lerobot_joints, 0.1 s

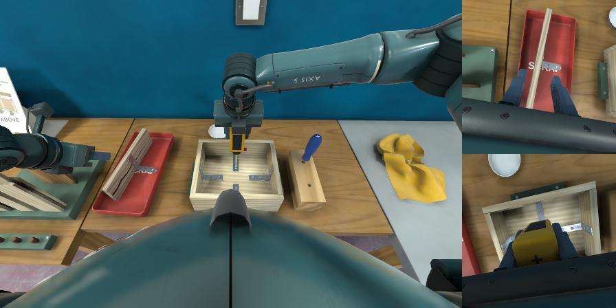R joints 98 17 -104 100 -100 75 -95, 469 -18 969, 26 0 -97, 0 -100 0, 42. L joints 62 94 -81 131 56 -46 41, 407 360 952, 57 -8 -82, -16 -99 -2, 39. Torso joints 423. Base. Head 0 52. Camera 103 0 1343, 62 0 -79, 0 -100 0
{"right_j1.pos": 97.9, "right_j2.pos": 17.4, "right_j3.pos": -104.3, "right_j4.pos": 99.8, "right_j5.pos": -99.9, "right_j6.pos": 75.2, "right_j7.pos": -95.2, "right_grip.pos": 38, "left_j1.pos": 62.5, "left_j2.pos": 94.2, "left_j3.pos": -80.5, "left_j4.pos": 130.7, "left_j5.pos": 55.8, "left_j6.pos": -46.1, "left_j7.pos": 40.6, "left_grip.pos": 35, "t1.pos": 422.6, "forward.pos": 0.0, "left.pos": 0.0, "turn_left.pos": 0.0, "pan.pos": -0.1, "tilt.pos": 52.0}

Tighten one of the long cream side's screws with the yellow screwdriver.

{"right_j1.pos": 97.1, "right_j2.pos": 17.5, "right_j3.pos": -104.9, "right_j4.pos": 99.6, "right_j5.pos": -100.4, "right_j6.pos": 74.5, "right_j7.pos": -95.2, "right_grip.pos": 29, "left_j1.pos": 62.5, "left_j2.pos": 94.0, "left_j3.pos": -80.5, "left_j4.pos": 130.5, "left_j5.pos": 56.0, "left_j6.pos": -46.3, "left_j7.pos": 40.5, "left_grip.pos": 35, "t1.pos": 422.1, "forward.pos": -0.2, "left.pos": -0.2, "turn_left.pos": 0.0, "pan.pos": 0.0, "tilt.pos": 52.0}
